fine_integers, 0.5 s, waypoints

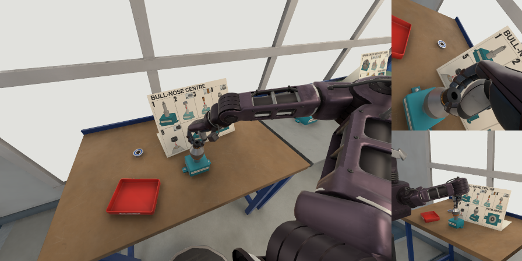R 439 -155 164, 0 -1 -100, 81 59 -1, 23, tips 12 21 105, 21 57 106, 5 58 105, -8 34 48, -18 34 44. Base. Camera 129 -32 527, 69 -26 -67, -36 -93 0
43857,-15482,16388,14274,27968,-175,2326,1229,2128,10453,2059,5663,10553,530,5765,10546,-840,3409,4795,-1790,3373,4412,0,0,0

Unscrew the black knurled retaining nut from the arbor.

43906,-15521,16372,-815,31384,-61,848,1386,3739,9970,1905,4886,10359,520,4929,10255,-882,3446,4733,-1801,3490,4300,-1,5,-3
